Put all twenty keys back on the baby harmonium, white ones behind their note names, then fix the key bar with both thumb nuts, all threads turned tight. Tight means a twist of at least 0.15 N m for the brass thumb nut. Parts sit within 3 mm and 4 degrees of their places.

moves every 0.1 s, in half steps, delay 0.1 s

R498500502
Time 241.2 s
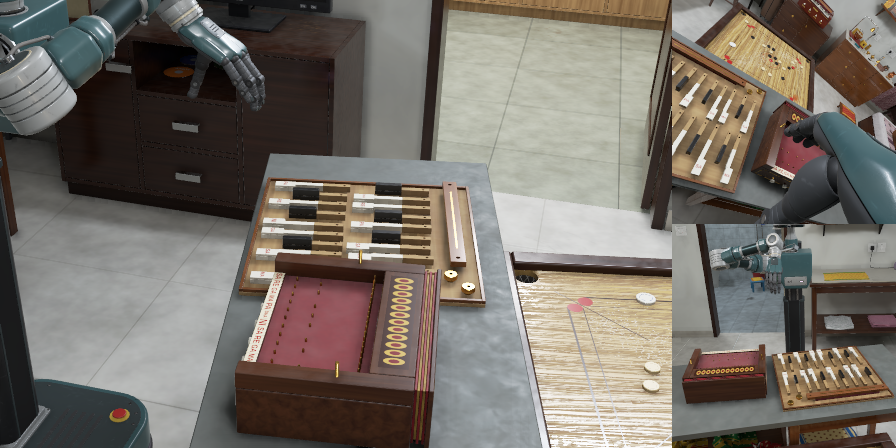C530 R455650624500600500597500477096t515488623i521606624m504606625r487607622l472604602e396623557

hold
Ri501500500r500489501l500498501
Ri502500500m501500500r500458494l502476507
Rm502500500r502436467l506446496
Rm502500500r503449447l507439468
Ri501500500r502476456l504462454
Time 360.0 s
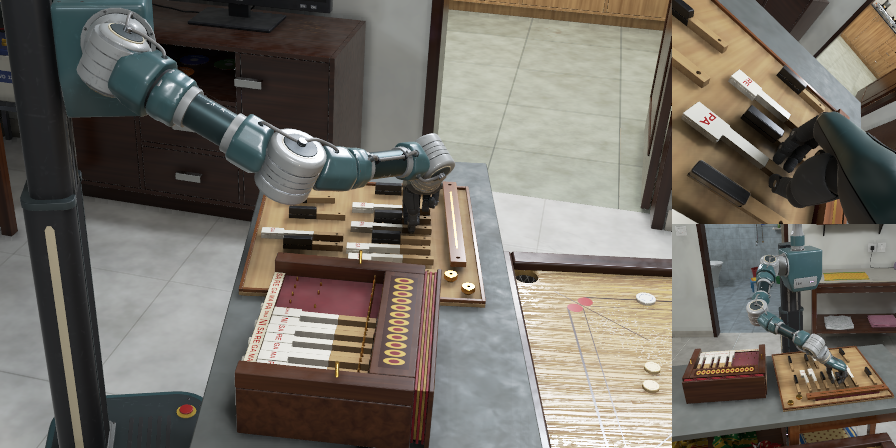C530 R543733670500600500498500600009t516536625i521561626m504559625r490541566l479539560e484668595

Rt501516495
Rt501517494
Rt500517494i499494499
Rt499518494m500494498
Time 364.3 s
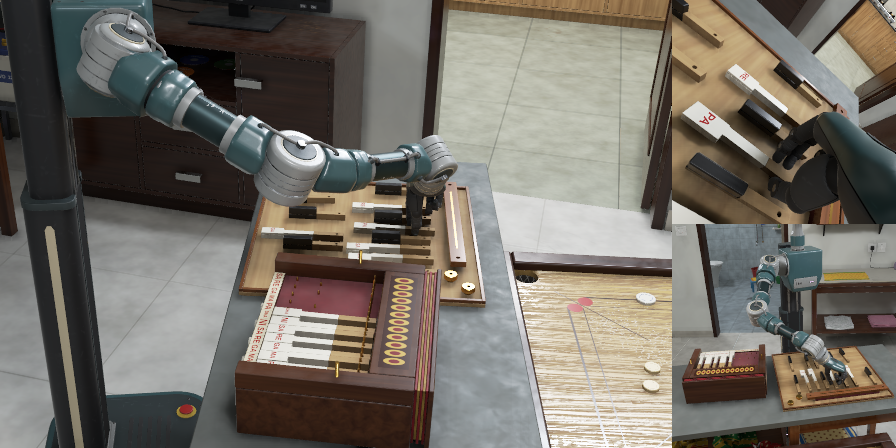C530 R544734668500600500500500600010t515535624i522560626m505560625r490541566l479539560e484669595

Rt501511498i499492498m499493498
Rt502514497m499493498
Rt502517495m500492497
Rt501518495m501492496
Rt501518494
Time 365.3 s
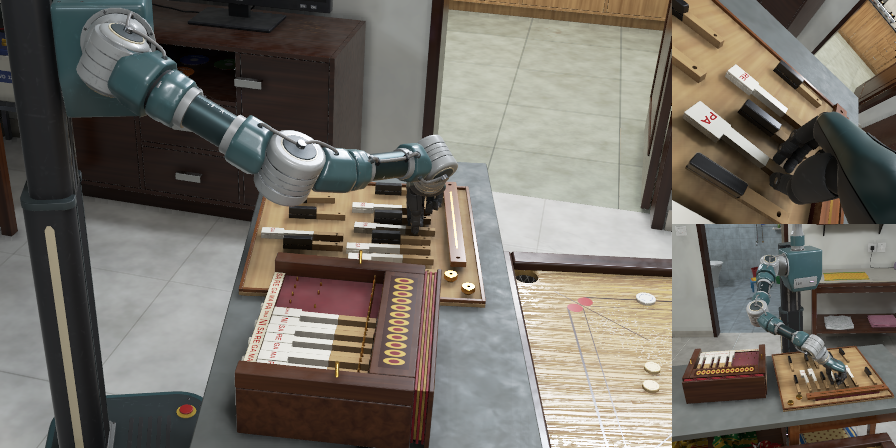C530 R544733668500600500500500600007t515537625i521560626m504559625r490541566l479539560e484669595

R498464500e507480491
R498458500
R498470500
R496488503
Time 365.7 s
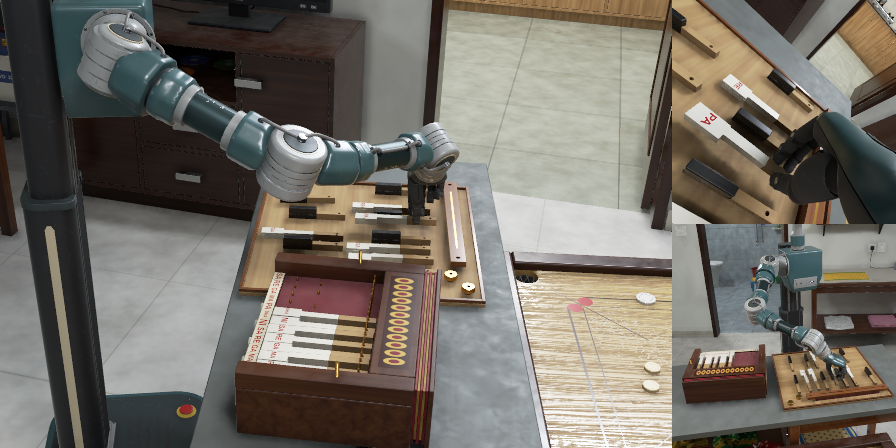C530 R544726668500600500500500600007t515537625i521560626m504559625r490541566l479539560e485665593

hold
hold
R498480502
R498460498
R493444485
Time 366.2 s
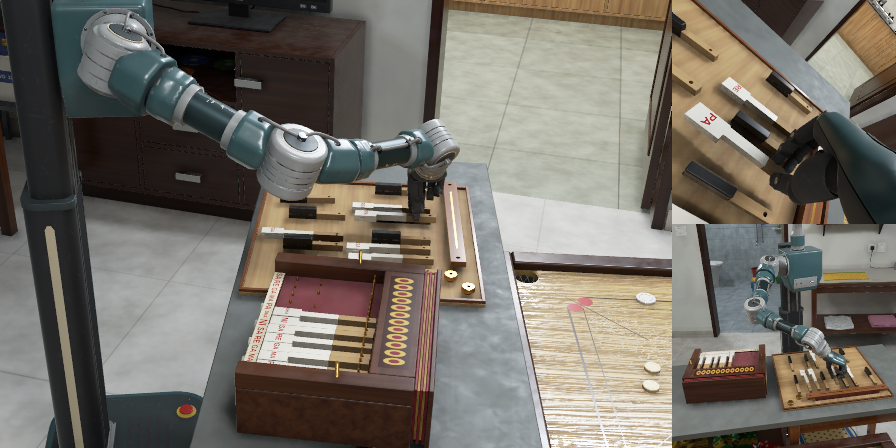C530 R544724668500600500500500600007t515537625i521560626m504559625r490541566l479539560e485664592

R486440468
R478438443
R473442421500500502500e474470429
R469446410e465470425
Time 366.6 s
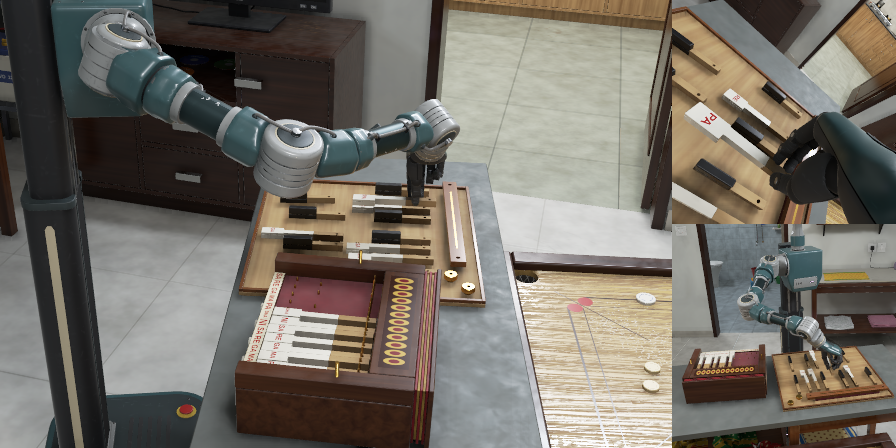C530 R541711659500600500500500600007t515537625i521560626m504559625r490541566l479539560e481658580

R468450406498502502500e459474428
R468452406e456476432
R468454404500500502500e455474437
R465458402501500504500
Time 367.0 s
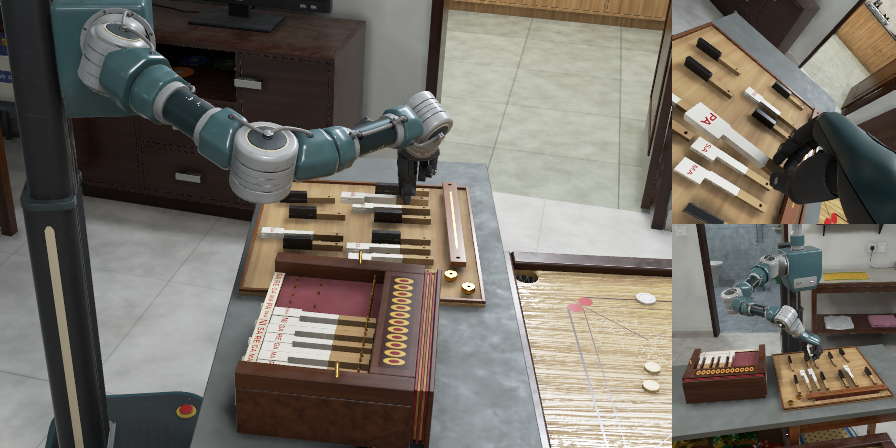C530 R535701638499600500501500600007t515537625i521560626m504559625r490541566l479539560e471652564

R465464400
R465476398498500502500
R464484396498500502500
R462492395
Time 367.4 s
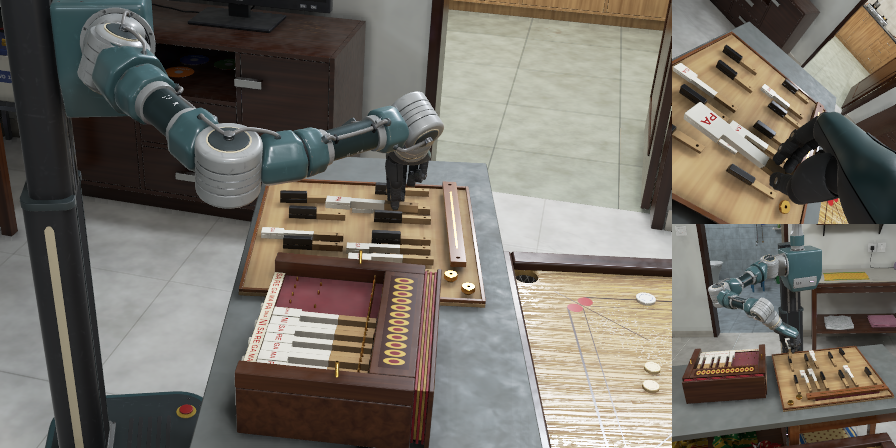C530 R528695616498600500501500600007t515537625i521560626m504559625r490541566l479539560e459648552

R464496395498500502500
R464498395499500504500
R464500395
R462500395498500502500
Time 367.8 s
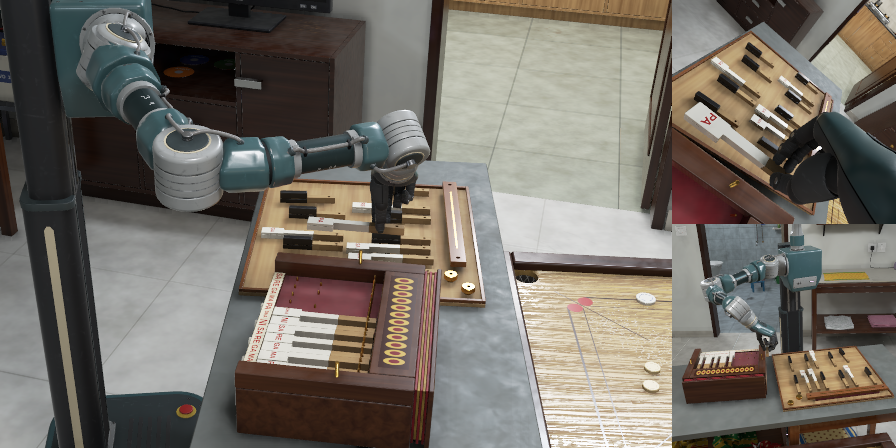C530 R521694593496600499501501600007t515537625i521560626m504559625r490541566l479539560e447645544

R462500397
R465506400498500502500
R469516410
R477534437498500502500
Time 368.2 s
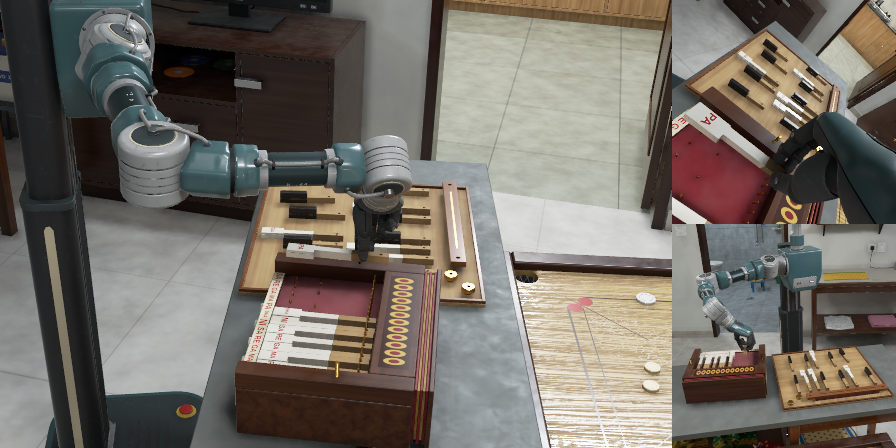C530 R514695571495600499502501600007t515537625i521560626m504559625r490541566l479539560e438642541

R486548466
R494548489e509506503
R496536501e509504503
R496518503e504502501
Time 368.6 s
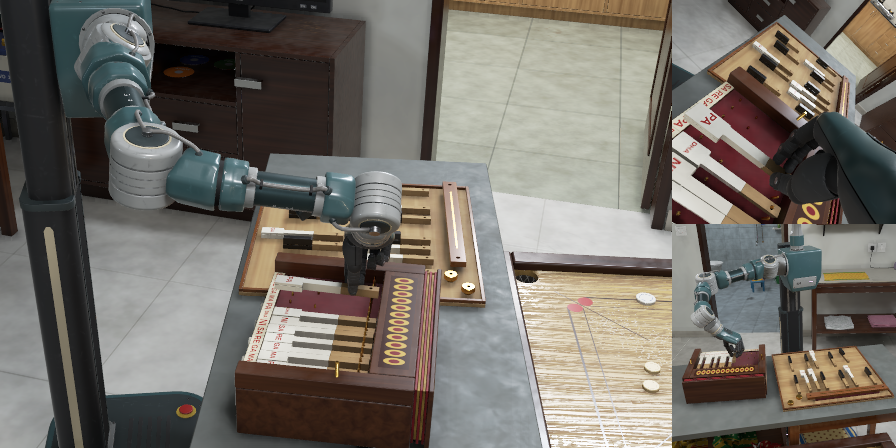C530 R512705564494600499501501600007t515537625i521560626m504559625r490541566l479539560e438642541

R496506503
hold
hold
R496502503
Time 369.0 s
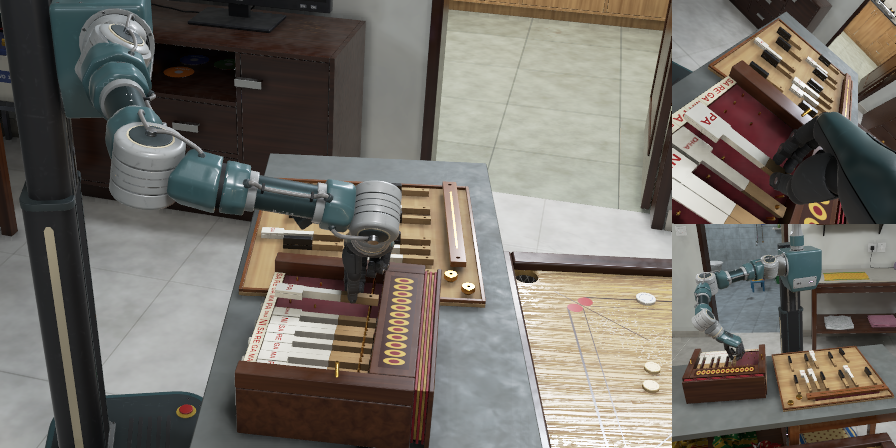C530 R512706564494600499502502600007t515537625i521560626m504559625r490541566l479539560e438642541

R496506503
R496506501
R496506503
R498504502
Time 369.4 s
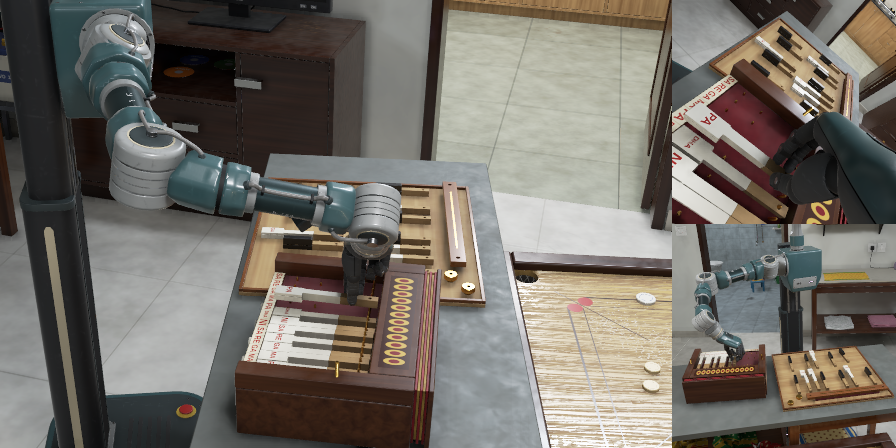C530 R511708564494600499502502600007t515537625i521560626m504559625r490541566l479539560e438643541

R498504502
R498504502
R498504502
hold
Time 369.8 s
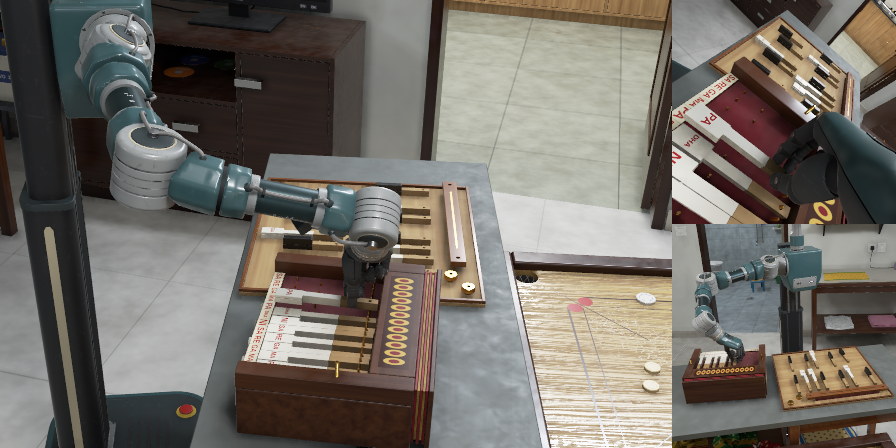C530 R512709564494600499501502600007t515537625i521560626m504559625r490541566l479539560e438643541

hold
R496498503
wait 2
R498500502500502498500
R496502503502504498500
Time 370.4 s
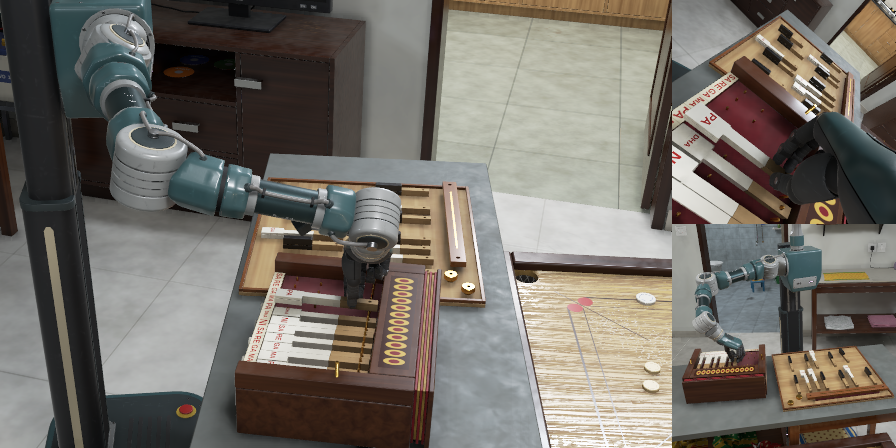C530 R512709564495600498502502600007t515537625i521560626m504559625r490541566l479539560e438643541

R496504501501502496500
R496506501499500494500
R496508503499500494500
R494508503499500496500
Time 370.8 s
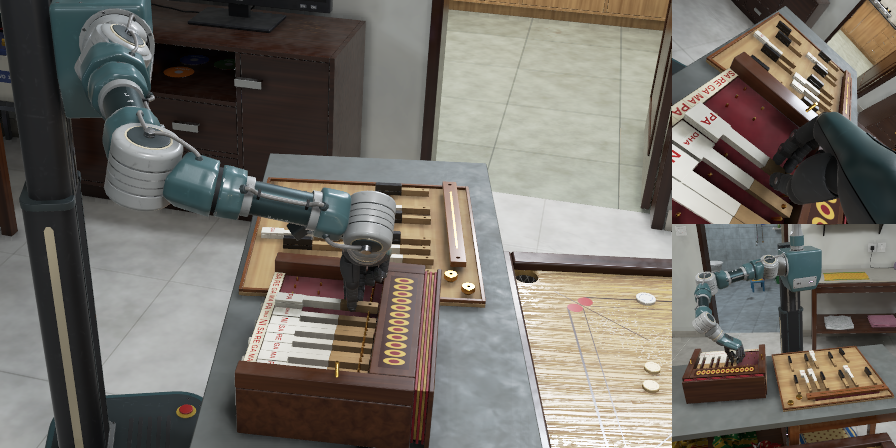C530 R511711564498600499503501600007t515537625i521560626m504559625r490541566l479539560e436642540

R496506503500498498500
R498506502500496502500
R500506502
R498506502498500502500
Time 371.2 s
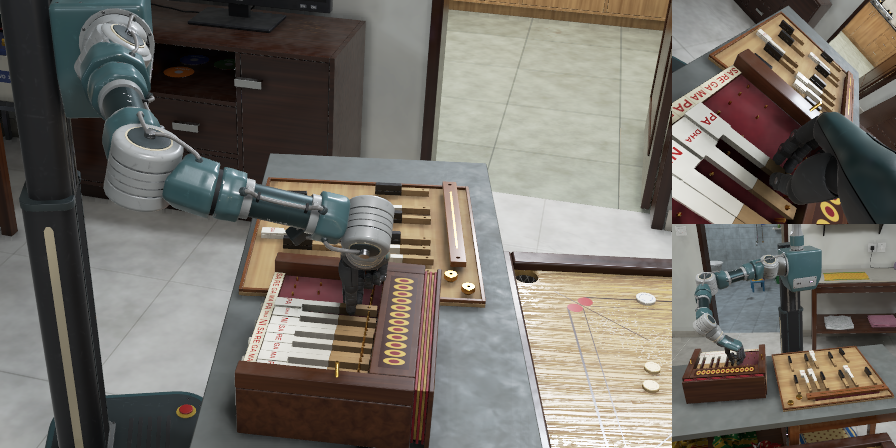C530 R511713564498600499501501600007t515537625i521560626m504558625r490541566l479539560e437643540

hold
hold
hold
hold
Rt499503499i500496499m500496498
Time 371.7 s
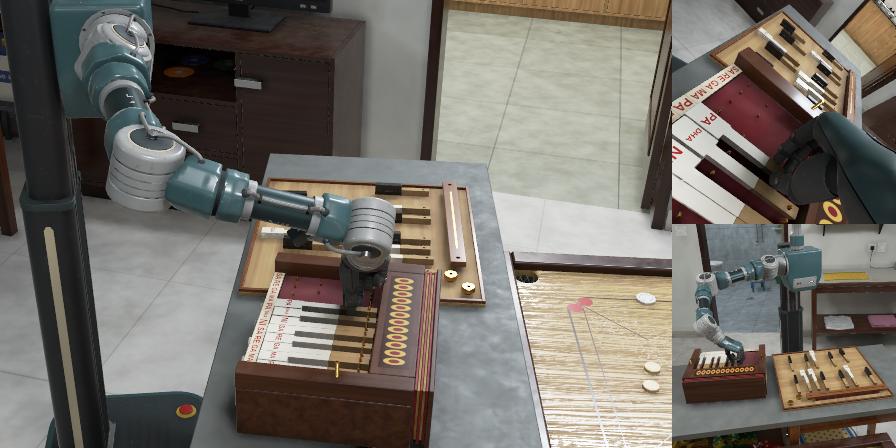C530 R511713564497600498502502600007t515537625i521560626m504558625r490541566l479539560e437643540

Rt499500500i500499500m500499500
R499494504t500499500i500501500m500501500
R499490506i500502500m500502500
R499482504t500499500i500503500m500503500
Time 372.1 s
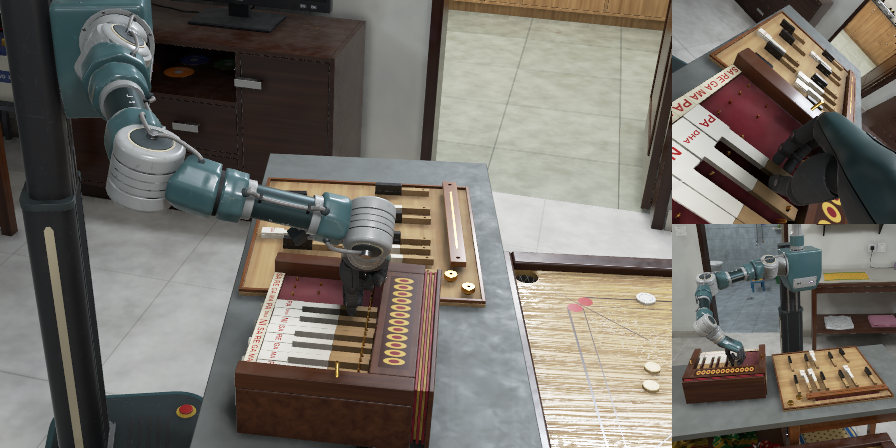C530 R511713564497600498502502600011t515535626i521561626m504560625r490541566l479539560e437643540

R499470504t500498499i499503500m500503500
R499448508t500494499i500504499m501505500
R503432518t500495499i502501499m502503500
R516440546i502499499m502500500
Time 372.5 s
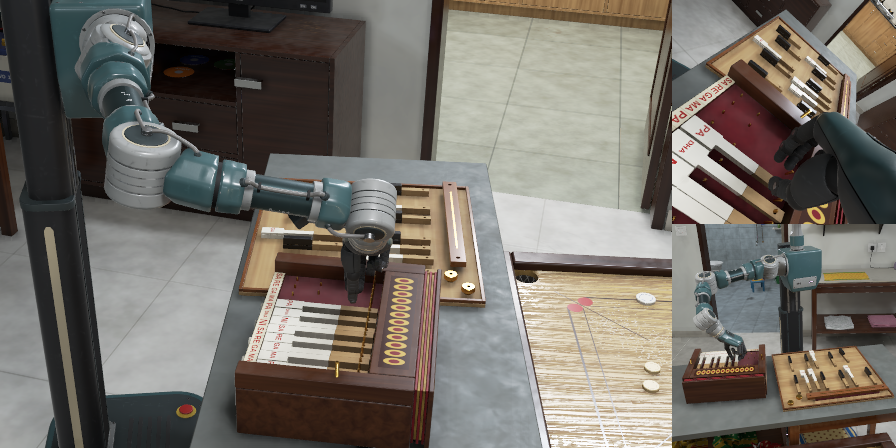C530 R512703566497600498502502600019t515531625i522565626m505564625r490541566l479539560e436641540

R529464578502500500500t500499500
R537484599502498498500t500501500i501499500m501499500
R540494603
R538496603e555518527
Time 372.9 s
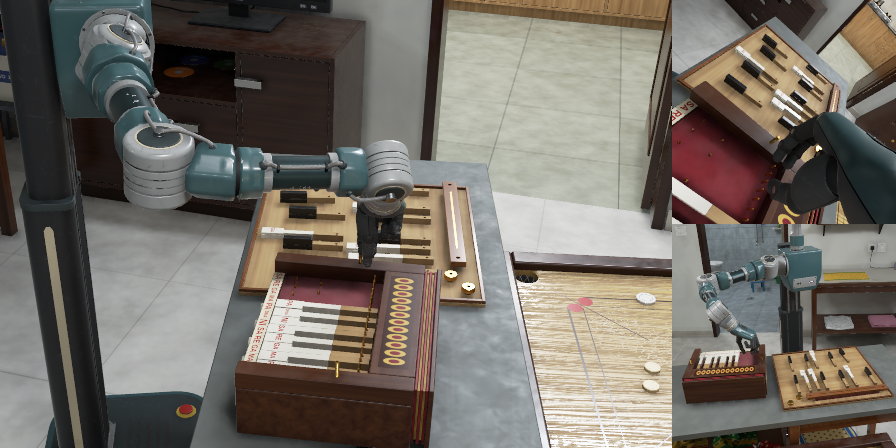C530 R519698585498600499501501600018t515530624i523563625m506563625r490541566l479539560e444644543

R538498603502498498500e558514531
R538500603
R538500603502498498500
R535500602
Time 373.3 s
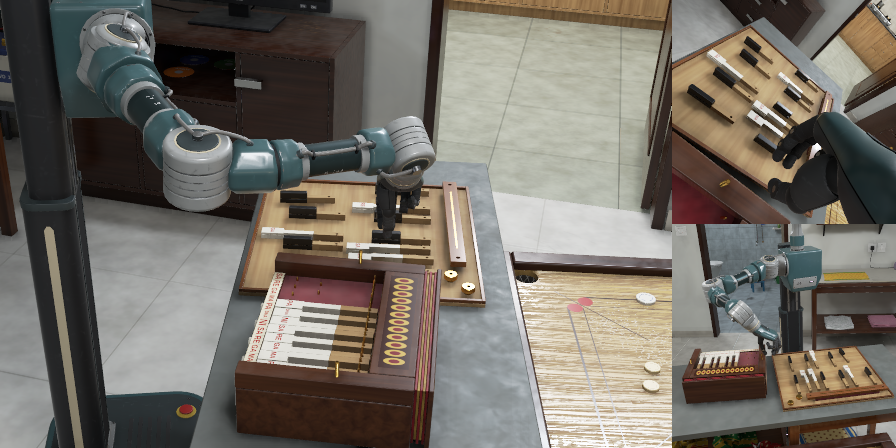C530 R528698606499600499499501600018t515531624i524563625m506563625r490541566l479539560e457648551

R537500601502498498500
R538502603
R537508601e559514559
R532530592500498498500e550518558
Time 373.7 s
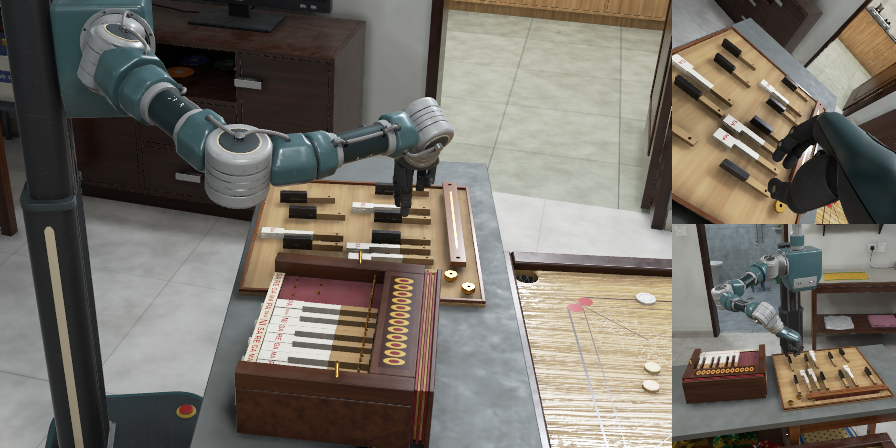C530 R536699628499600500499500600018t515531624i524563625m506563625r490541566l479539560e470652563

R527552577e540524554
R514578548e523534541
R506588521e509538527
R499584506
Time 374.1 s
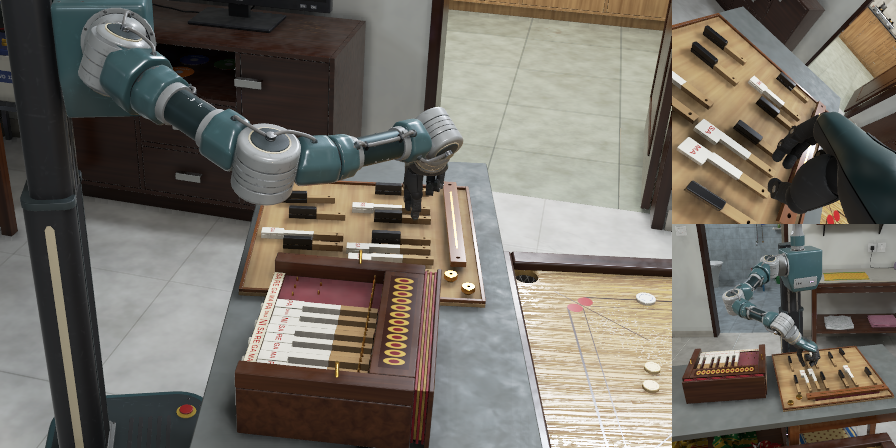C530 R540714639499600500498500600018t515531624i524563625m506563625r490541566l479539560e476658572

R496570501
R496554503
R496538501
R498520502
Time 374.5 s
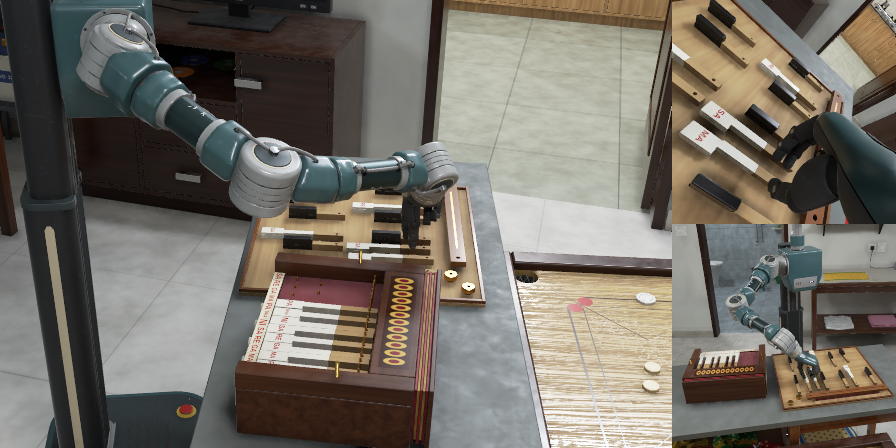C530 R540726639500600500498500600018t515531624i524563625m506563625r490541566l479539560e475663574

hold
hold
hold
R500512500
R502526500
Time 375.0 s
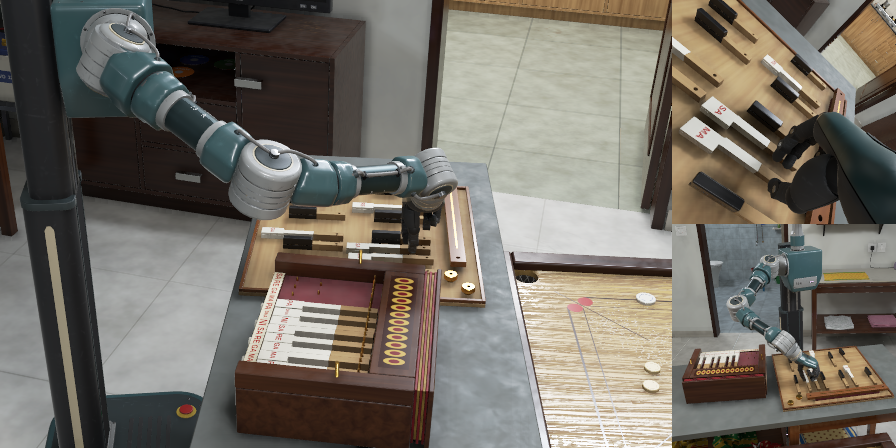C530 R541727639500600500498500600018t515531624i524563625m506563625r490541566l479539560e475664575

R502532502
R500526502
R498516502
R498508502
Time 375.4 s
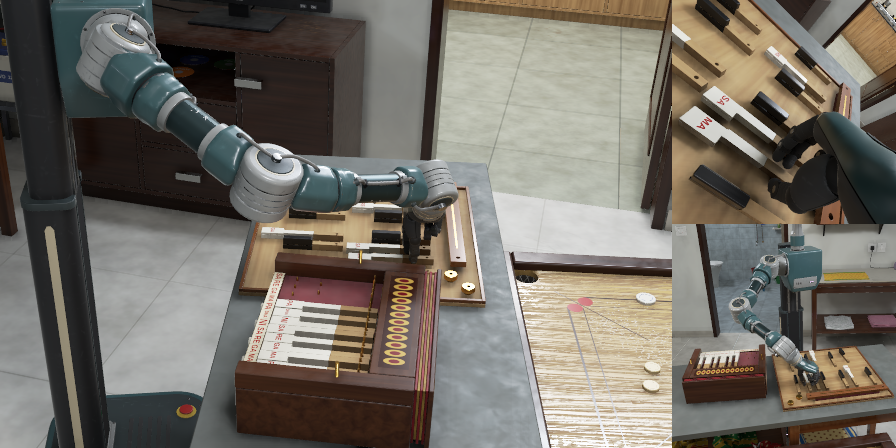C530 R541733639500600500498500600018t515531624i524563625m506563625r490541566l479539560e475667577

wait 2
R498498500
hold
Rt501507500i498496500m498496501
Rt501510499m498494499
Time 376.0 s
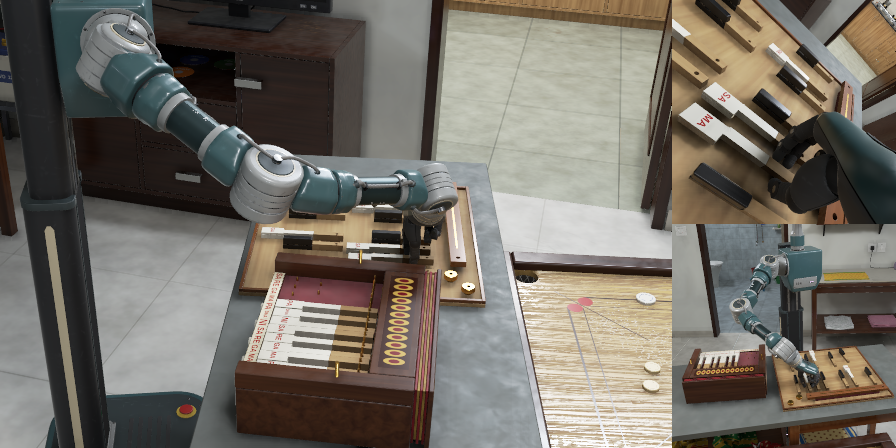C530 R542734639500600500498500600016t515532625i523563625m506562626r490541566l479539560e476667577

Rt501511499i498495500m498493498
Rt501511498i499494499m499492497
Rt501514497i499493499m500491496
Rt501517495i499493498
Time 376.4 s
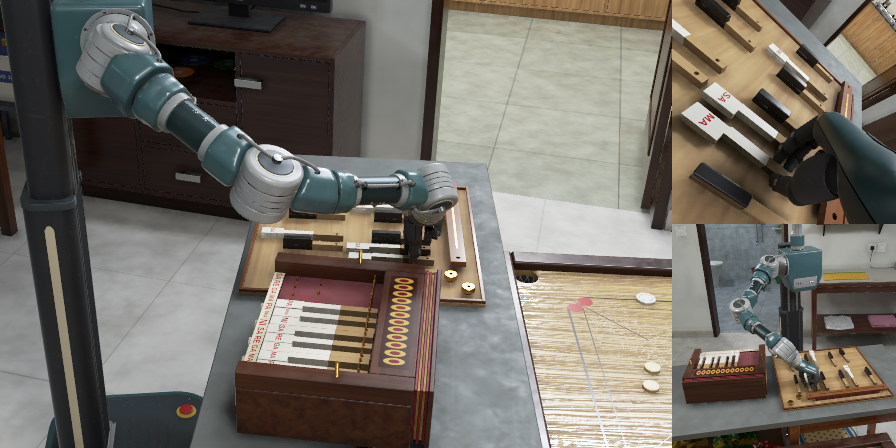C530 R542734639500600500498500600008t515536625i522560626m504558625r490541566l479539560e476667577

hold
Rt501518494
Rt500519494
hold
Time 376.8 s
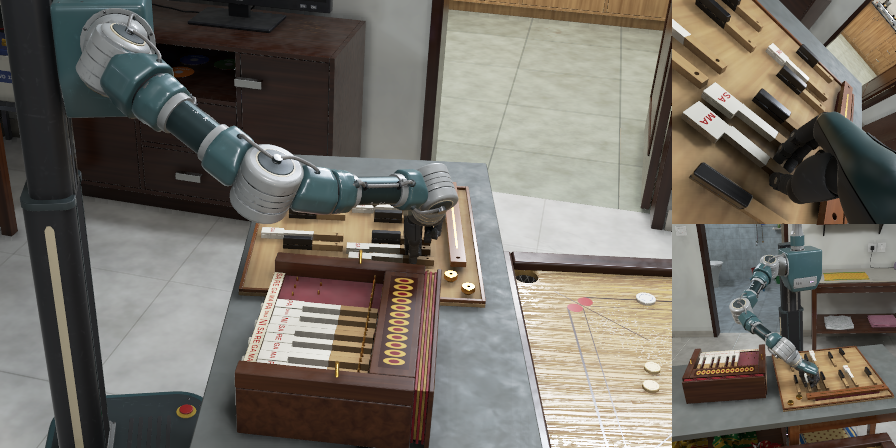C530 R542734639500600500498500600007t515538625i521561626m504559625r490541566l479539560e476667577

hold
R496490503
R496480503
R498466500502500500500e503482491
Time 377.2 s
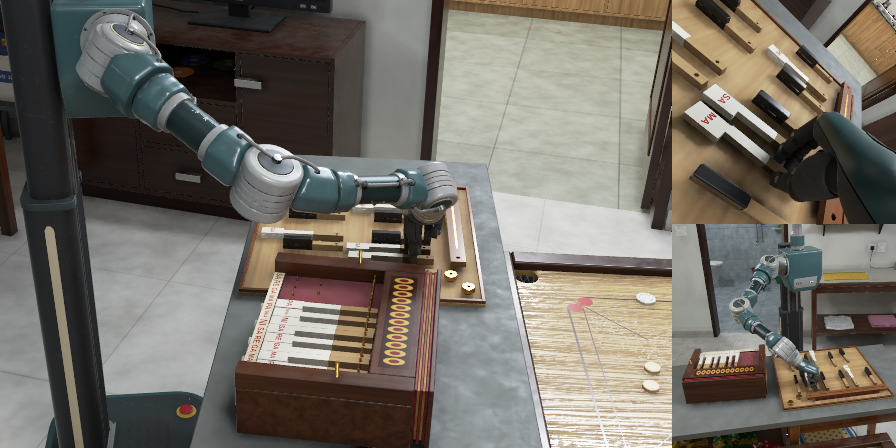C530 R541732639500600500498500600007t515538625i521562626m504559625r490541566l479539560e475667576

R498458500
R498468502
hold
hold
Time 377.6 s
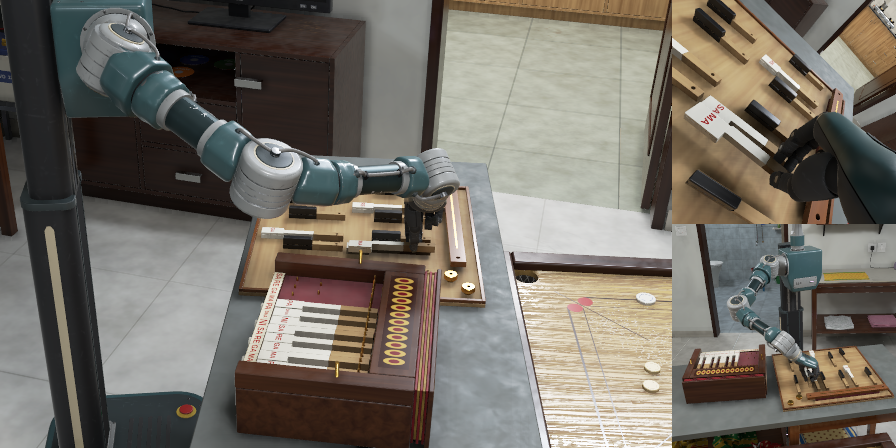C530 R541727639500600501498499600007t515538625i521562626m504559625r490541566l479539560e476664575

hold
R498480502
R498462502
R498442502
R498432500
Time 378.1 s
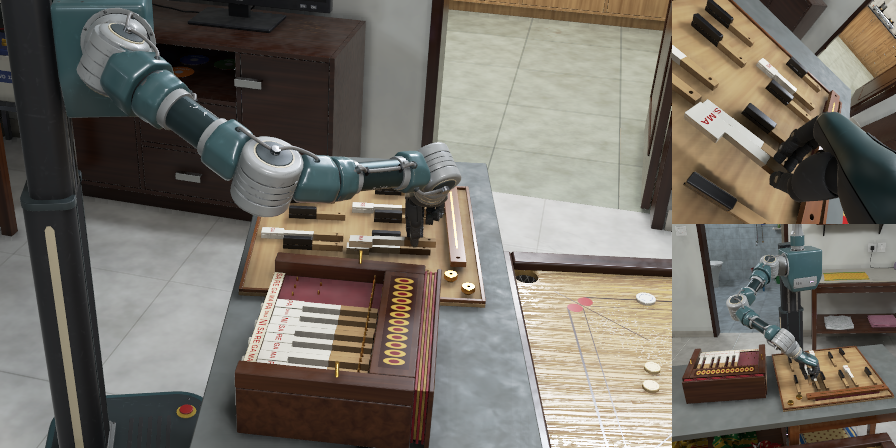C530 R541722639500600501498499600007t515538625i521562626m504559625r490541566l479539560e476661573

R498416498
R495406493e501460484
R486406476e493458473
R476420451500500502500e479464461
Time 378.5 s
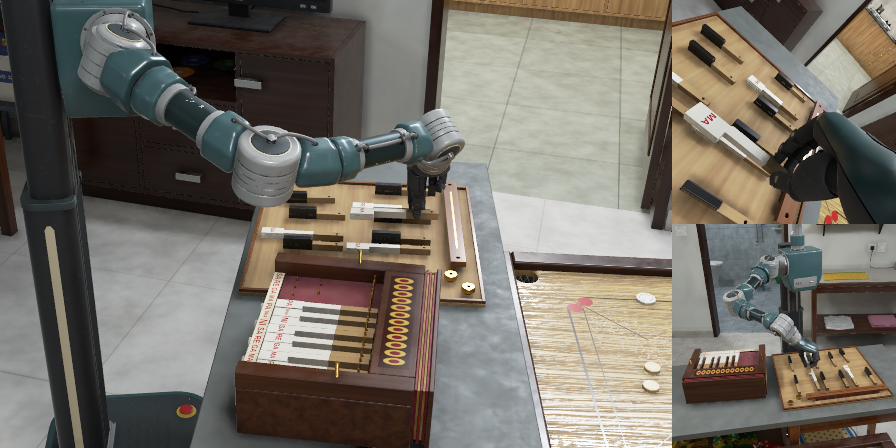C530 R541703638500600501497499600007t515538625i521562626m504559625r490541566l479539560e475653569

R465448427499500504500e463476451
R461474411e453486447
R458492406499500504500e449486448
R456496406
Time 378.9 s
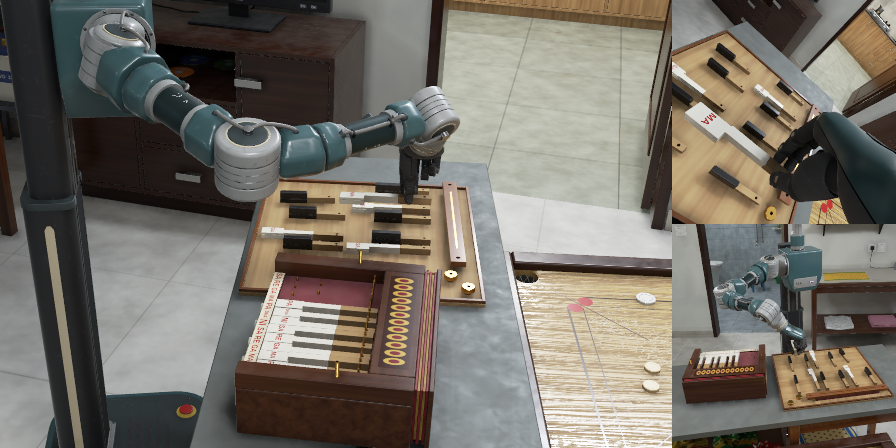C530 R534694621499600500498500600007t515538625i521562626m504559625r490541566l479539560e465649557

R456498406499500504500
R456498406
R456498406
R455498404498500502500
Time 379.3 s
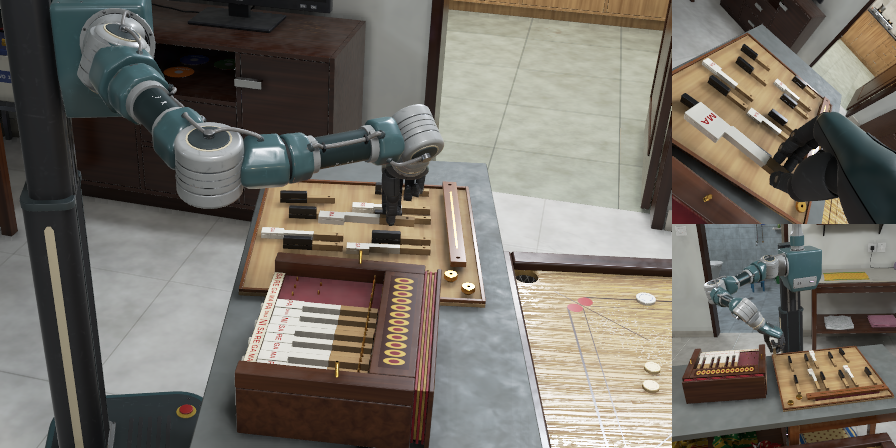C530 R525694601496600500498500600007t515538625i521562626m504559625r490541566l479539560e453646548

R455500404499502504500
R458502406499502504500
R461510413499500504500
R465520425
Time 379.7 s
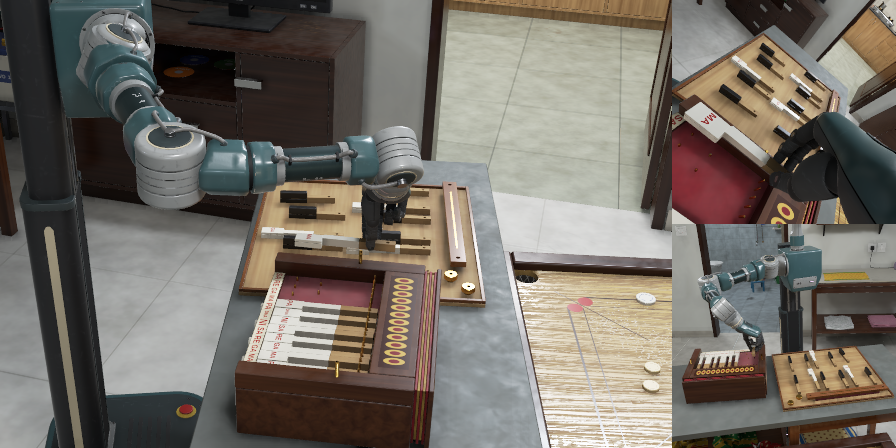C530 R516695580494600499499500600007t515538625i521562626m504559625r490541566l479539560e442643542

R476536451498500502500
R486548476
R495546493
R498534500
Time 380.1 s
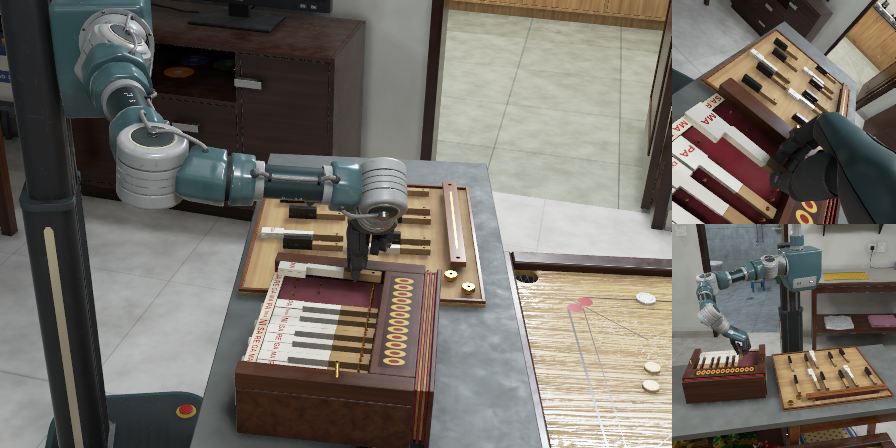C530 R512703570493600499499501600007t515538625i521562626m504559625r490541566l479539560e440644541

R496518503
hold
hold
hold
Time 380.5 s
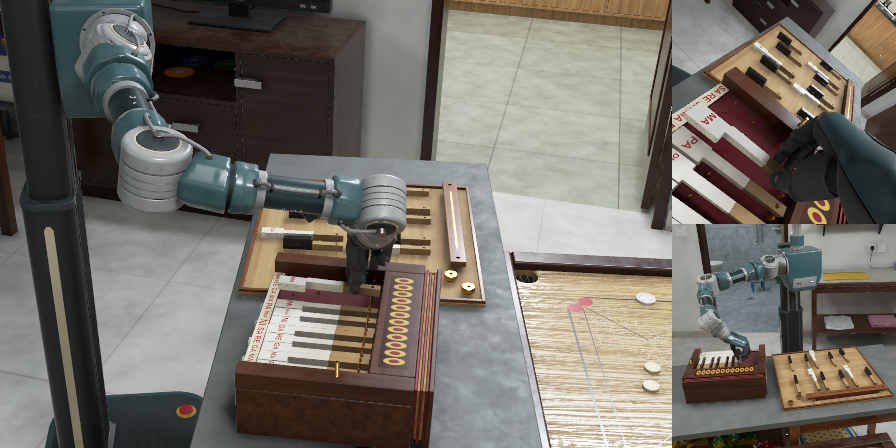C530 R512707570493600499499501600007t515538625i521562626m504559625r490541566l479539560e440644542

R496502503
R496506503502498502500
R496506501
R498506502
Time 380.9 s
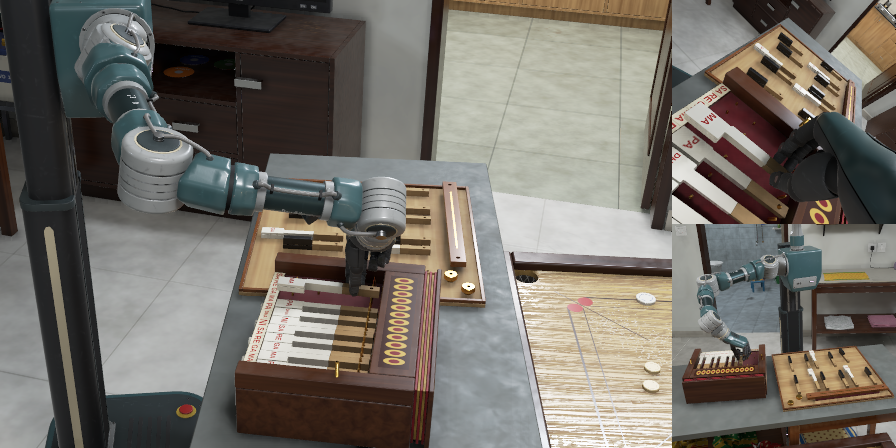C530 R512708570492600500498500600007t515538625i521562626m504559625r490541566l479539560e441645542

R498506502
R498504502
R498504502
hold
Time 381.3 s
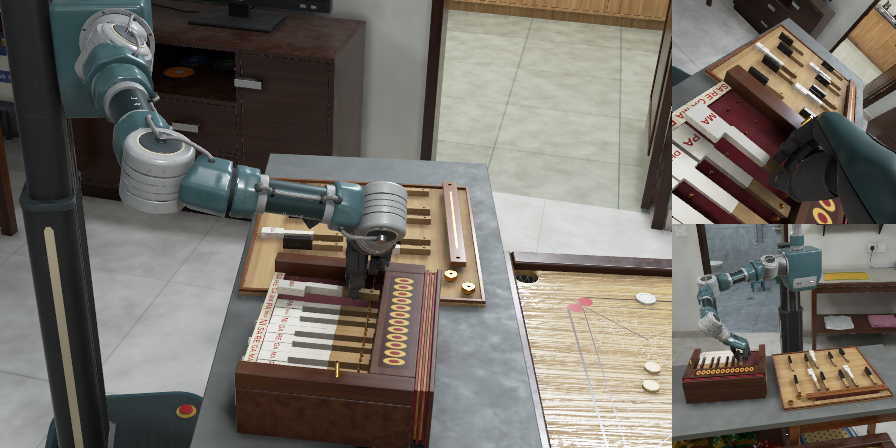C530 R512709570492600500498500600007t515538625i521562626m504559625r490541566l479539560e441645542

hold
hold
R498500502500502500500
R498502502500504498500
R496504503499504496500
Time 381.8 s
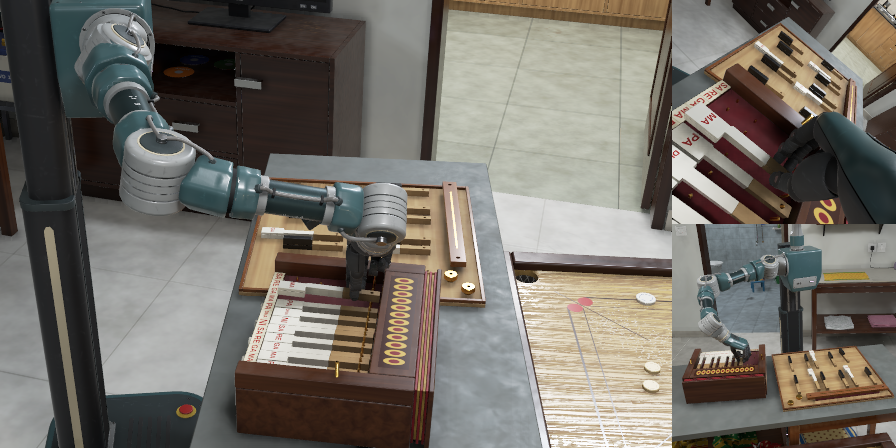C530 R513710570492600500499500600007t515538625i521562626m504559625r490541566l479539560e441645542

R494508503499502494500
R494508501499500494500
R496508501499498494500
R498506500500498498500
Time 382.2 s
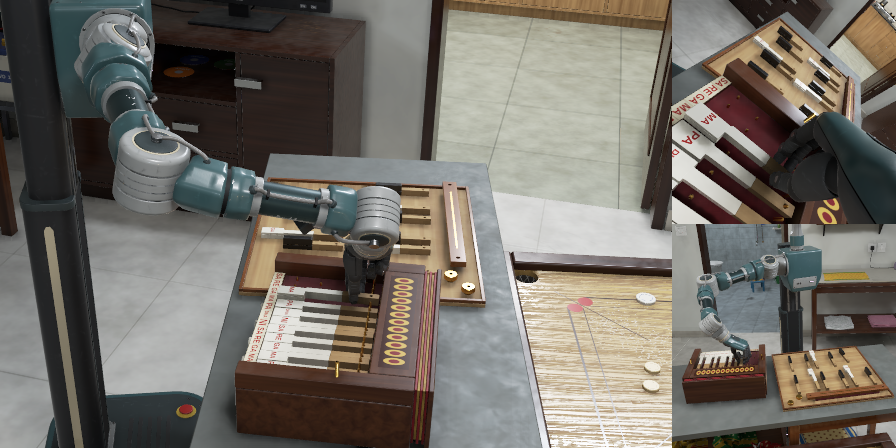C530 R512712570496600500500500600007t515538625i521562626m504559625r490541566l479539560e439645541

R498506502500496502500
R498506502
R498506502498500502500
hold
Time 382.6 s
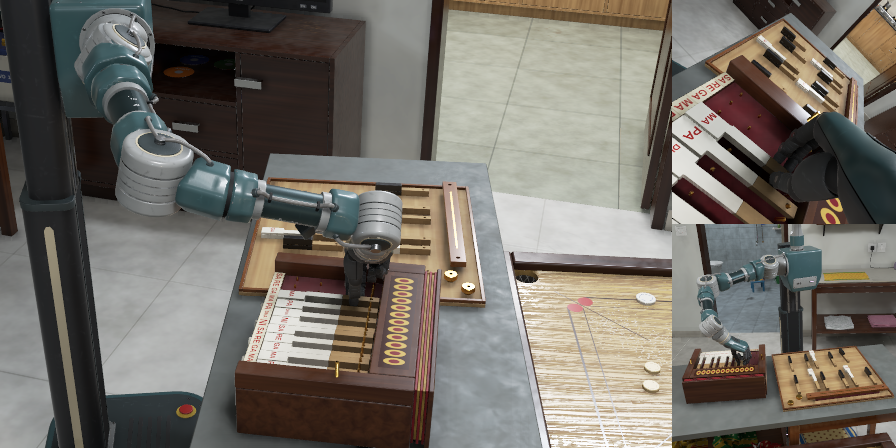C530 R512714570495600499498501600007t515538625i521562626m504559625r490541566l479539560e440646542

hold
hold
Rt499503499i500496499m500496498
Rt500501500i500499500m500499500
R499494504t500499500i500501500m500501500
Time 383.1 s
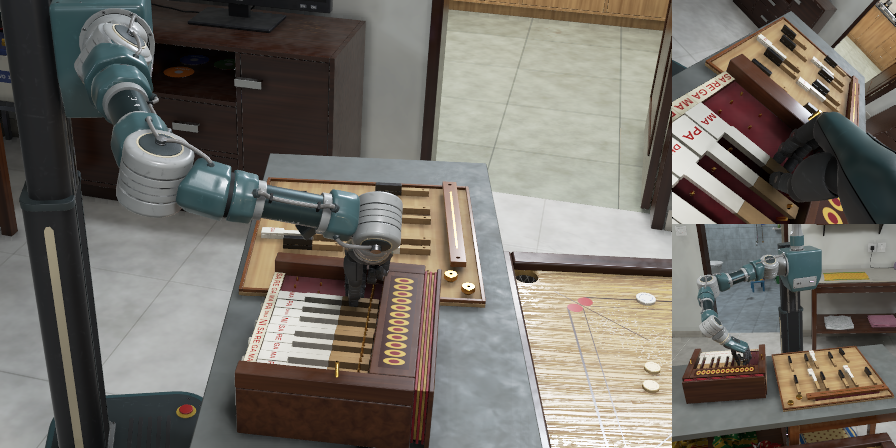C530 R512714570495600499498501600009t515537626i521562627m503559625r490541566l479539560e440646542

R499490506t500499500i500502500m500502500
R499482504t500499500i499503500m500502500
R497470505t500498500i499503500m500503500
R497448509t500493499i501504499m501505500
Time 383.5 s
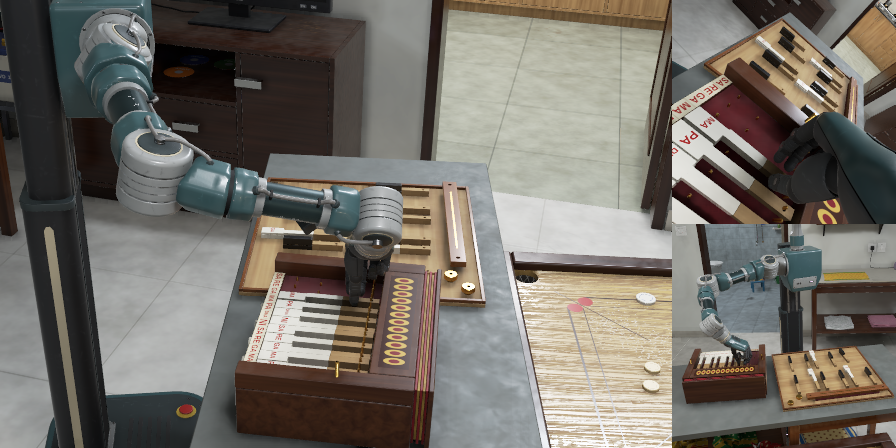C530 R512710571495600499498501600013t515535626i520565627m503562626r490541566l479539560e440645541

R495432517t500494499i502500499m502503500
R492440548t500496499i503498499m502500500e491482495
R486460584502500498500t500499499e495486497
R483480604i501498500e502494500
